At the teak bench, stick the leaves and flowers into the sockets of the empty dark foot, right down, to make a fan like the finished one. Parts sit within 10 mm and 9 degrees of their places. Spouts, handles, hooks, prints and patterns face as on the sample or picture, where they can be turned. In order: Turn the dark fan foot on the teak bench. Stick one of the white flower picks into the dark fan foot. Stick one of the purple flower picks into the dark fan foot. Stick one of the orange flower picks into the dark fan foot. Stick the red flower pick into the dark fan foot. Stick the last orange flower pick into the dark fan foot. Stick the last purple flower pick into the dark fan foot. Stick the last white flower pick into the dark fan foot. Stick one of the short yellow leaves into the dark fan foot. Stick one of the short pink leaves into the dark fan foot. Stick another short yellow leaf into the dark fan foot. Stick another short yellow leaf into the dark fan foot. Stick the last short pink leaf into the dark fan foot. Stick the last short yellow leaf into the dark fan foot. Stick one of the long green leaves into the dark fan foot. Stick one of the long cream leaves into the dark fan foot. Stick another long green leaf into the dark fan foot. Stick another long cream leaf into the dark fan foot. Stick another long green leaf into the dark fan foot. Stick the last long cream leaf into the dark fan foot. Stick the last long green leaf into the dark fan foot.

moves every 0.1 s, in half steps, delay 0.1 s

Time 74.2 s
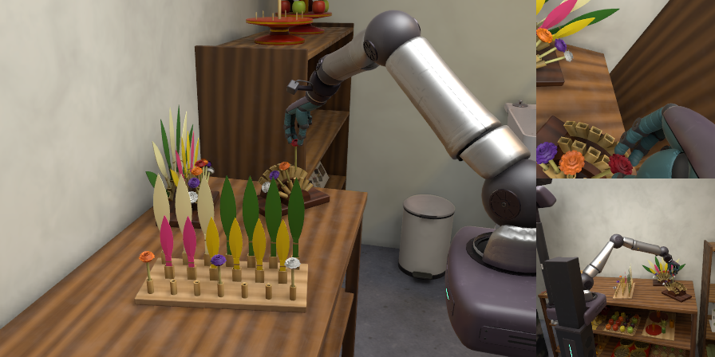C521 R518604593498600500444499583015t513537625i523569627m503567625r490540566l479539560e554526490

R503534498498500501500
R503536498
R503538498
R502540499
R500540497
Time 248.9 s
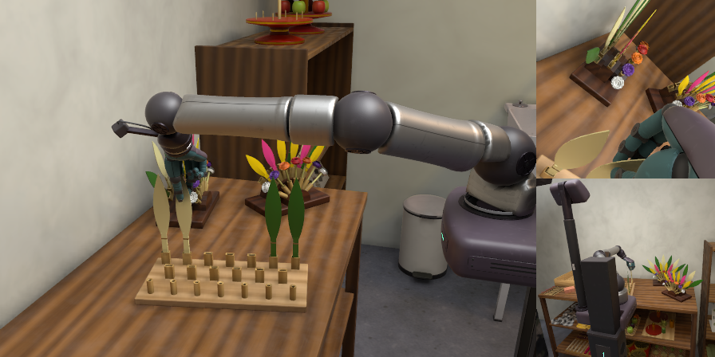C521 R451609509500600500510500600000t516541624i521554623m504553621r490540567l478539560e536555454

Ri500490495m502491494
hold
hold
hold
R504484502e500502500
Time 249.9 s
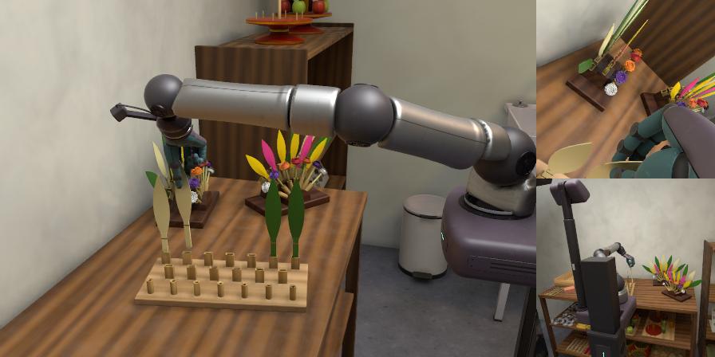C521 R451599509500600500510500600000t517541624i522553623m506553621r490540567l478539560e536552455

R540398570
R550406587e518450522
R558416599
R560422605500498500500
R564426609500494500500
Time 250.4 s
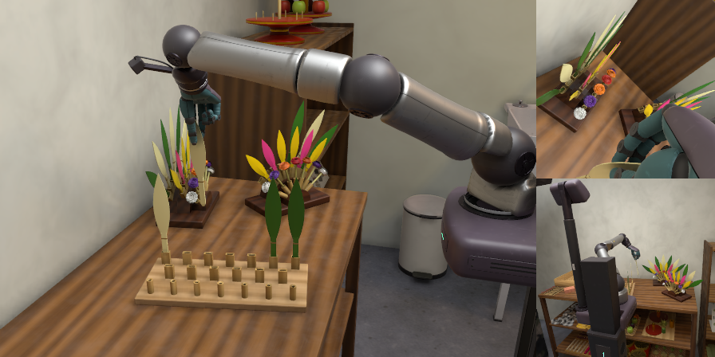C521 R460579524500600500510500600000t517541624i522553623m506553621r490540567l478539560e539541459

R565428611500488500500
R566432613501480502500
R566434613500474503500e532440534
R567440614500468503500e536440540
R568442616498464501500e538440549
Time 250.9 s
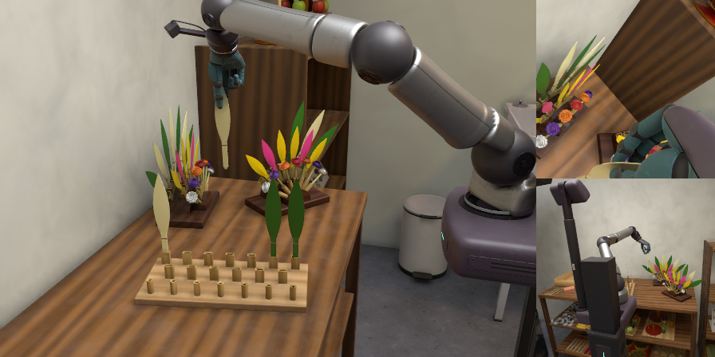C521 R472565547499600499498501600000t517541624i522553623m505553621r490540567l478539560e545529466

R569448618498462501500e540442560
R570452619498462501500
R569458620500464503500
R570460622500464503500
R571466624500464503500
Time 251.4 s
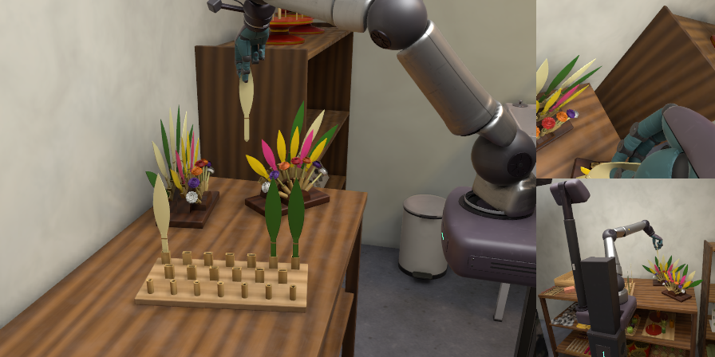C521 R486555572499600498472502596000t517541624i522553623m505553621r490540567l478539560e553517479

R571472624500462503500
R571484624500462503500
R570500622500462503500e525494600
R567526614500464503500
R558556601500466503500
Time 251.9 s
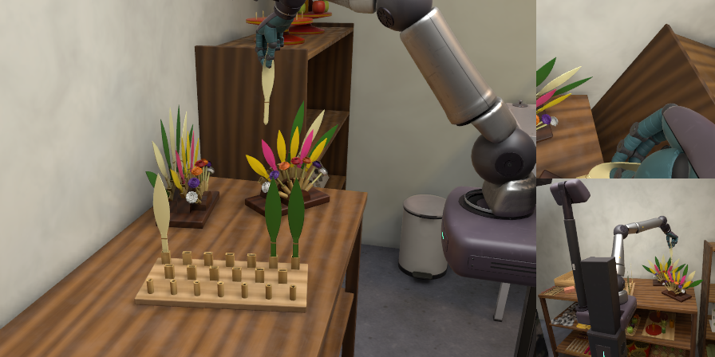C521 R500551597498600496447502585000t517541624i522553623m506553621r490540567l478539560e561511499

R545580576500472503500
R532592551501478502500
R517584524500486500500
R509566509
R504538502
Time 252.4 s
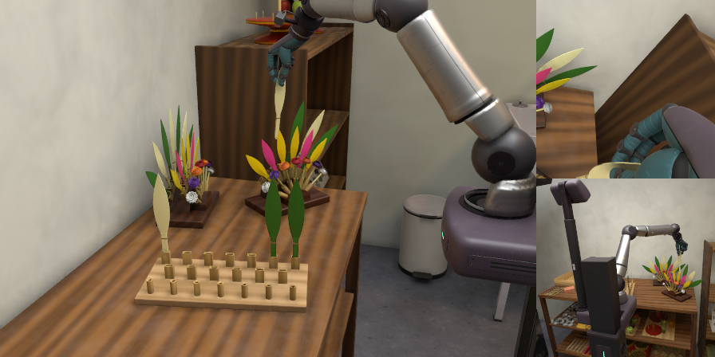C521 R507568610499600495433502574000t517541624i522553623m505553621r490540567l478539560e563513512

hold
hold
R502500499
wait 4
R502498496
hold
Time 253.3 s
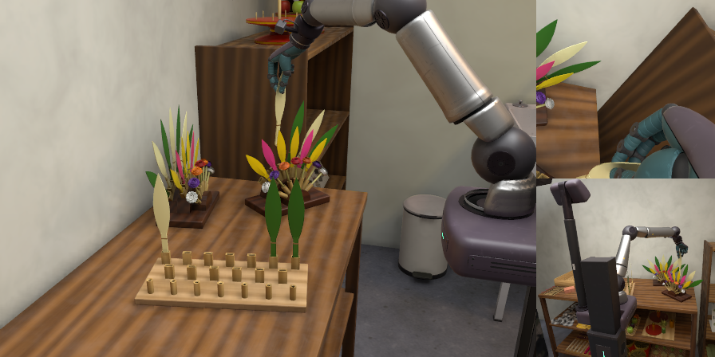C521 R507571611499600495433502574000t517541624i522553623m505553621r490540567l478539560e563514513

hold
hold
hold
R500508500498500497500
R500520500493502493500
R498536501490504490500
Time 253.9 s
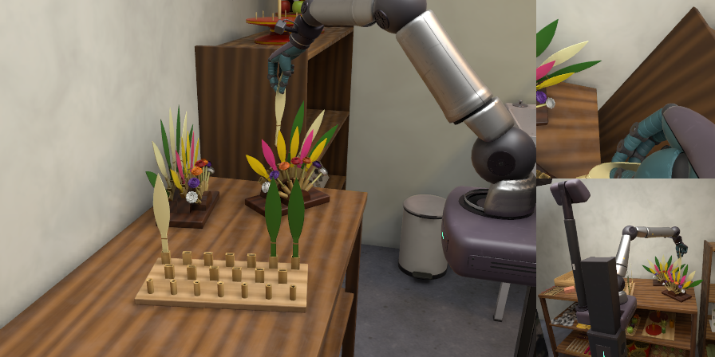C521 R507572610499600495433503574000t517541624i522553623m505553621r490540567l478539560e563514513

R498546501490504490500
R498552501494502492500
R500550500e480520507
R502544499499500498500
R502538499
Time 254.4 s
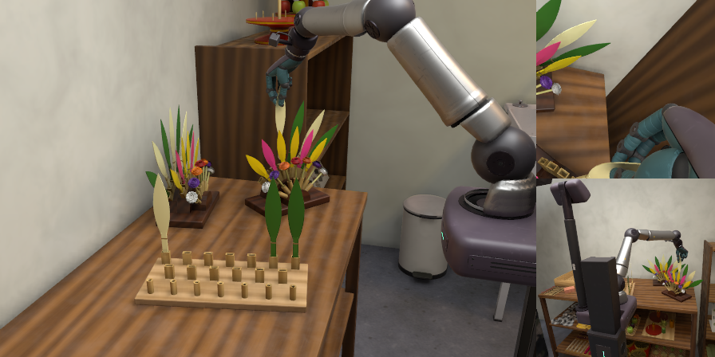C521 R507582610505599490435511575000t517541624i522553623m506553621r490540567l478539560e559518516

R503538498
R503542498
R502542499
R502542499
R502532499
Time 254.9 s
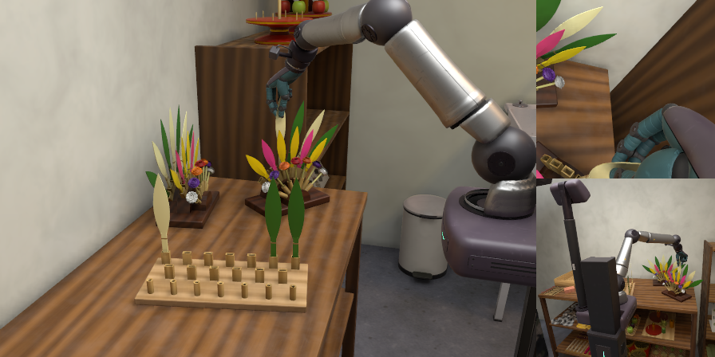C521 R507590610505599490435511575000t517541625i522553623m505552620r490540567l478539560e557520516

hold
hold
hold
hold
R502498499t500509497i499496499m500497499
R502490499t500501500i500500501m500499500
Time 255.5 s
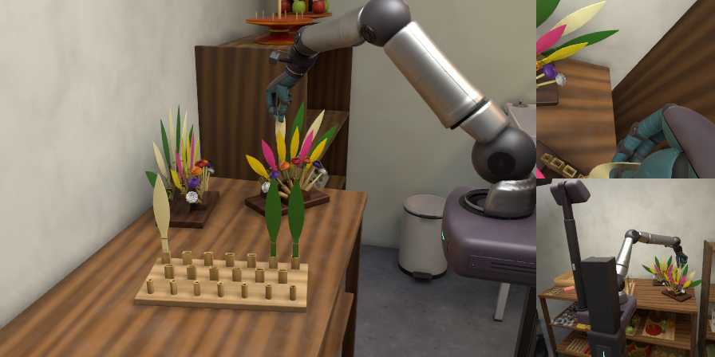C521 R507592610505599490435511575000t517540625i522553622m505552620r490540567l478539560e556520517

R502472499t500498500i500502500m500502500
R503448498500502500500t500496500i500504500m500504500
R504416492503510500500t499489499i501509500m500510501
R503392483503518500500i501510501m500509503e504480465
R499380464504528499500t498494500i501505502m501505504e501476443
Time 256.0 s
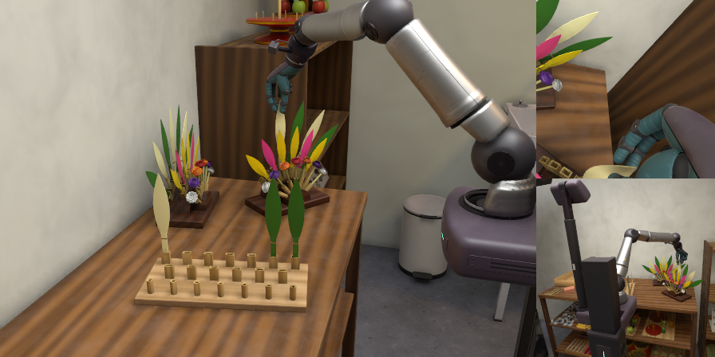C521 R507583610505599490437511577013t517532625i523561623m506560621r490540567l478539560e558519515

R498378445506534501500m501502503e501474426
R497394416506538501500t499500500i500500501m500501502
R496416395506540501500m500501501
R494448374506542501500m500501500
R493474363507542500500
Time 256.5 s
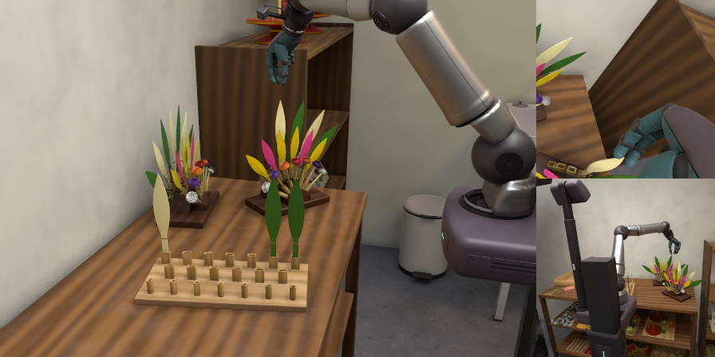C521 R506562595502600493458507590020t515529624i523564625m506564625r490540567l478539560e559513499

R494498357506542498500e506500361
R494512357506542498500e502514361
R495522359506542498500e498528366
R493528360507540500500e499538371
R493536360506540501500e498548376
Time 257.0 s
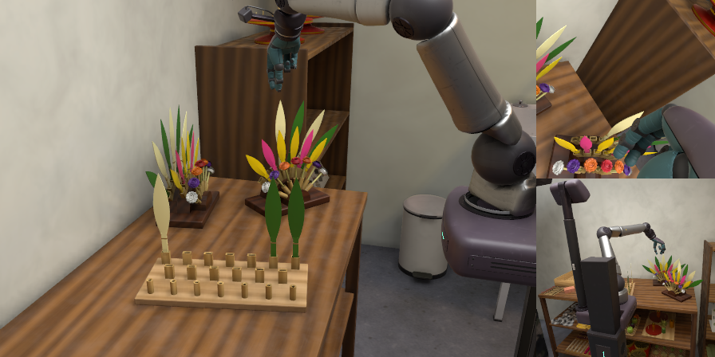C521 R504562567500600497487503599021t515529624i523564625m506564625r490540567l478539560e561512471

R493542363504538499500
R494548364504530499500
R493554367502518499500
R495558369502510499500
R495560373
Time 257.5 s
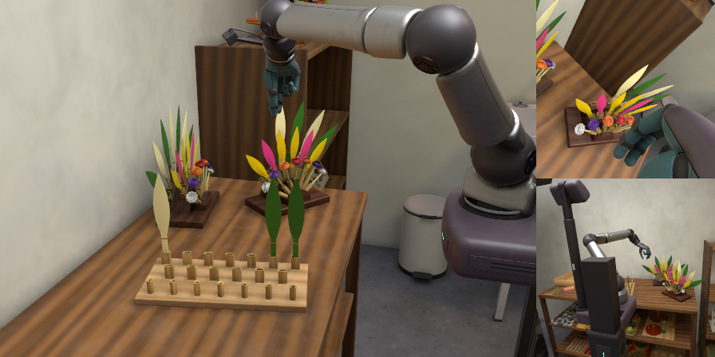C521 R502571538499600501508499600021t515529624i523564625m506564625r490540567l478539560e562522447

R494562374
R495562376e535542428
R495562383e532544435
R496560397e528542443
R498552425
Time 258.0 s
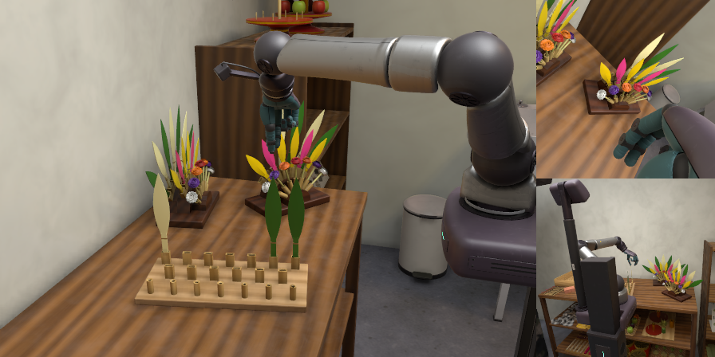C521 R500584512500600501510499600021t515529624i523564625m506564625r490540567l478539560e570530431

R500542451
R503526476
hold
R503504498
hold
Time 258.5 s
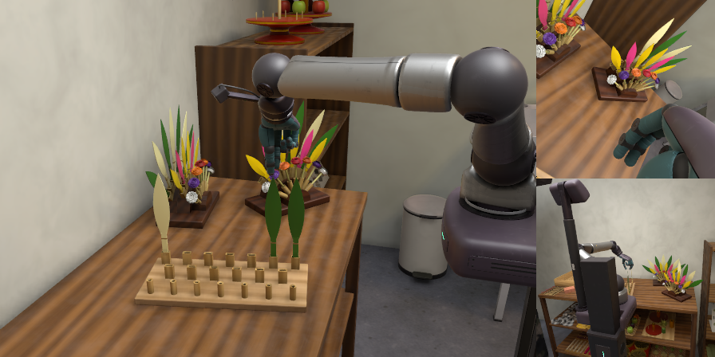C521 R500591504500600501510499600021t515529624i523564625m506564625r490540567l478539560e572535425

hold
hold
hold
R502498503
R503498505
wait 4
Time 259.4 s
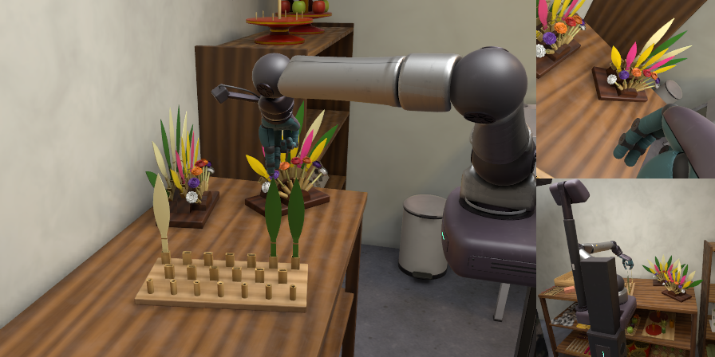C521 R500591504500600501510499600021t515529624i523564625m506564625r490540567l478539560e572535425

R503522500
R504548499497500500500
R504574499
R503582500
R503574500
R503556500
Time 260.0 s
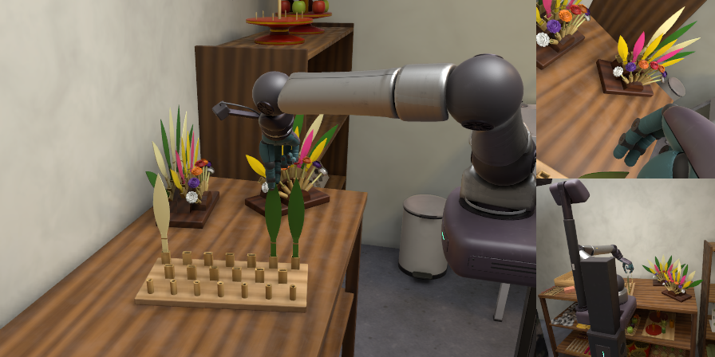C521 R500601504500600500510500600021t515529624i523564625m506564625r490540567l478539560e571538424

R503534500
hold
hold
hold
hold
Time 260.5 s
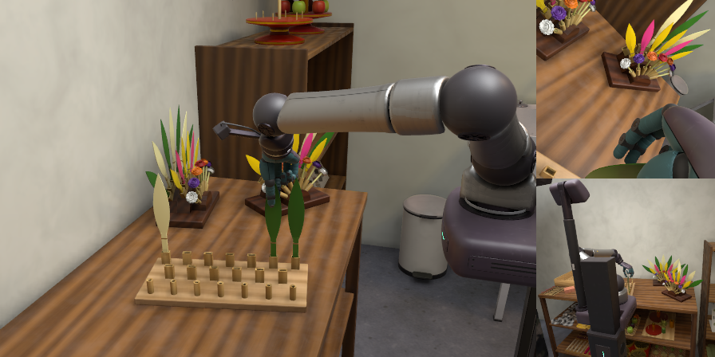C521 R500609504500600500510500600021t515529624i523564625m506564625r490540567l478539560e569541423

Rt501514499i498491498m498491497
hold
Rt502514498i499491498m499491497
Rt501508498i499492497m500492497
Rt502511496i499491496m500492496
Rt502516494i499490496m500491495
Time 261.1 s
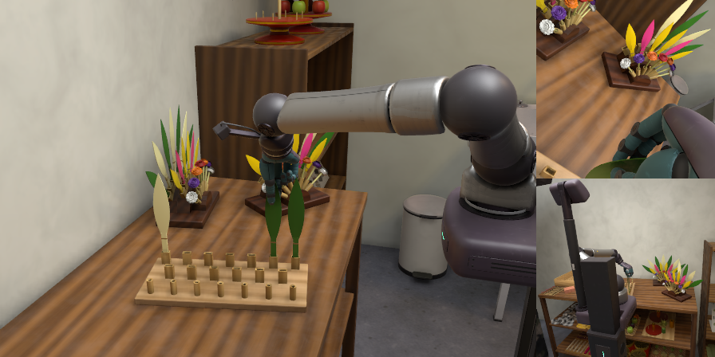C521 R500609504500600500510500600000t516541624i521555623m504554622r490540567l478539560e569541423

Rt502520491i499490495m500491494
Rt502523489
Rt503524488
Rt503524488
hold
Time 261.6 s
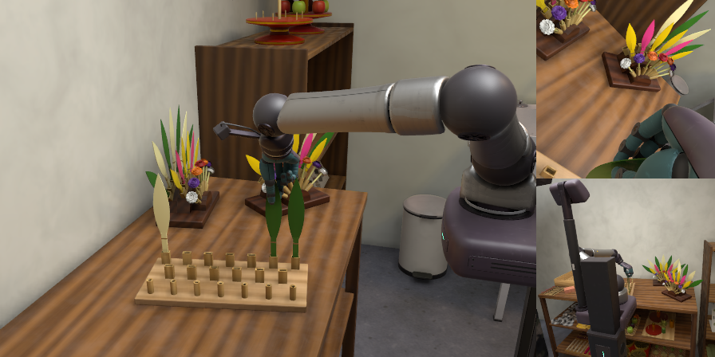C521 R500609504500600500510500600000t516542623i521555623m502554621r490540567l478539560e569541423

hold
R501482502
R501464502
R502436503e512482503
R503414508500498500500e514474510
R500396527500496500500
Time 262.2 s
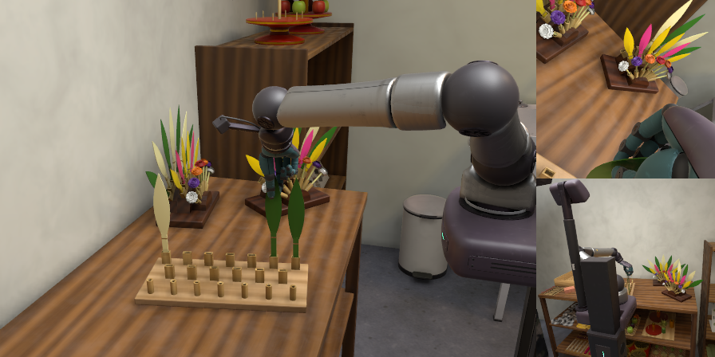C521 R500604504500600500510500600000t516543623i521555623m502554621r490540567l478539560e570539424

R494390551500492497500
R487394578501484494500
R483402596500478493500
R477408610501472492500
R477414615501468492500
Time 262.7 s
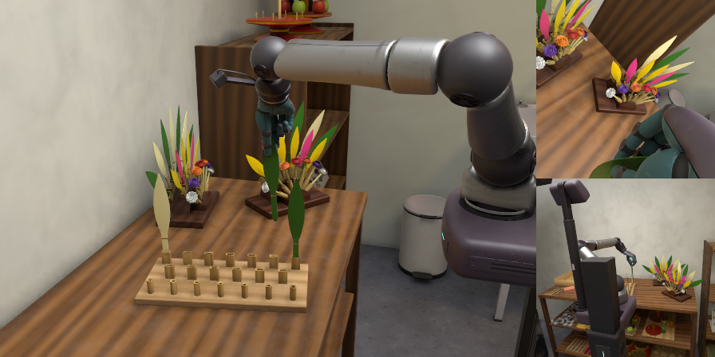C521 R498583514503600500502500600000t517543623i521556623m502553620r490540567l478539560e569529432

R477420620500468490500
R477424622500468490500
R476428625500468490500
R476432628501466492500e463474603
R475440631501466492500
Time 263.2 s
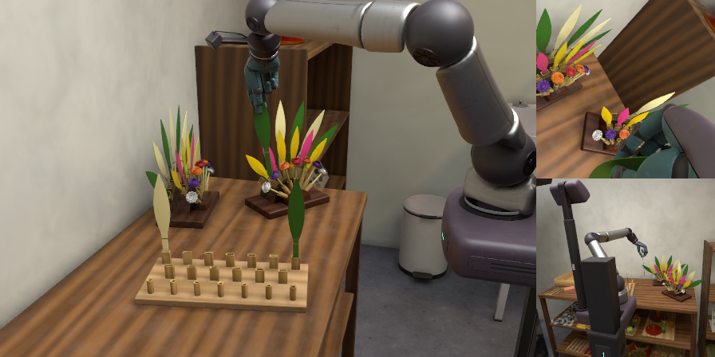C521 R492567539510599501479501598000t517543623i521556623m502553620r490540567l478539560e562519452

R477446632501466492500
R476454635501466492500
R478462638503466490500
R480478640503466490500
R484498639500466490500
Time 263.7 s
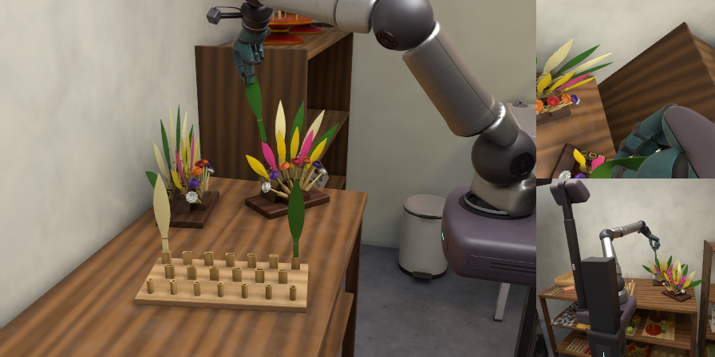C521 R486555569518598506454502589000t517543623i521556623m502553620r490540567l478539560e552518482

R493528631500468490500
R502558616500470493500e477532592
R511584588501476494500
R517596562502482496500
R518586536500488497500
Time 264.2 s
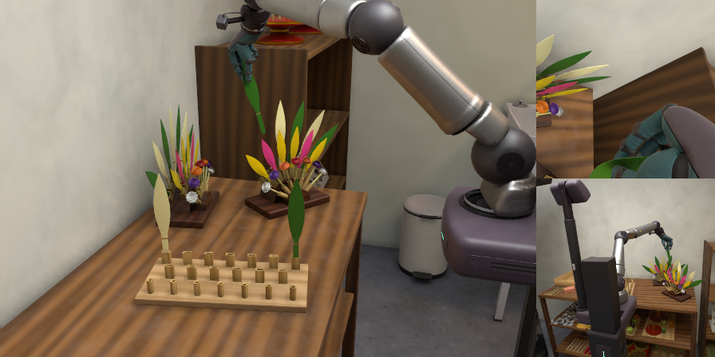C521 R485562592522597510438506578000t517543623i521556623m502553620r490540567l478539560e548522499

R517566520
R511538509
hold
hold
hold
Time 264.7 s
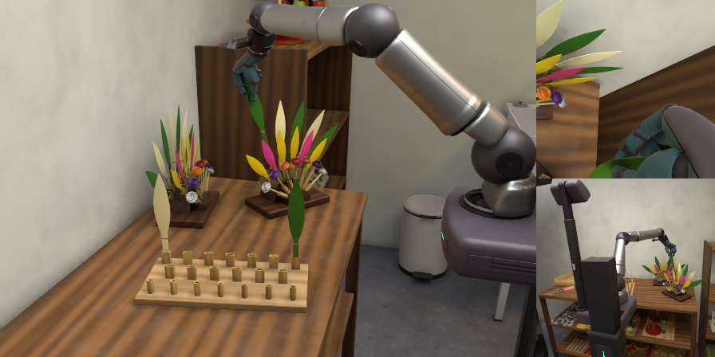C521 R488575597523597512434507575000t517543623i521556623m502553620r490540567l478539560e548523500

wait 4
R503498498
hold
hold
hold
R506510501498496501500
R510522503497492500500
R515538507494488499500
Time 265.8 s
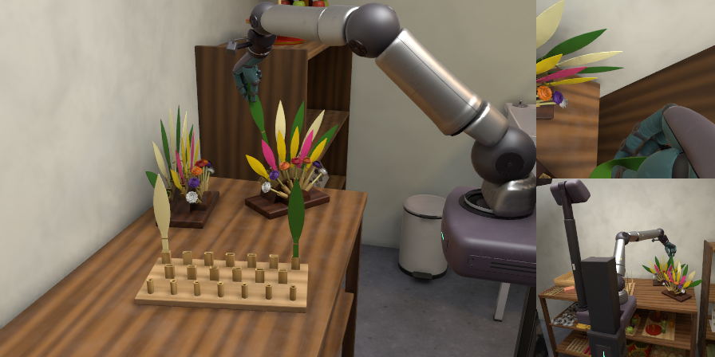C521 R488575597523597512434507574000t517543623i521556623m502553620r490540567l478539560e548523500

R517548510
R516548508497492500500
R515546507
R512538506
R512534506
